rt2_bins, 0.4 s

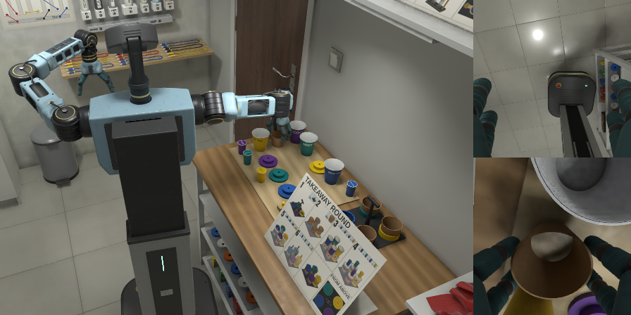R 398 -614 61, 0 0 -100, -89 -46 0, 59, tips 19 -38 131, 19 38 131, -19 38 131, -19 -39 132. L 524 181 329, 0 0 -100, 0 -100 0, 112, tips 19 66 131, 19 -66 131, -19 -66 131, -19 66 131. Base. Camera -1175 -10 1207, 77 -20 -61, -23 -97 2

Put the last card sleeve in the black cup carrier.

0 99 115 184 128 128 126 152 128 128 128 128 128 128 128 128 128 128 128 128 128 128 128 128 128 128 0 128 128 128 128 128 128 128 128 128 128 128 128 128 128 128
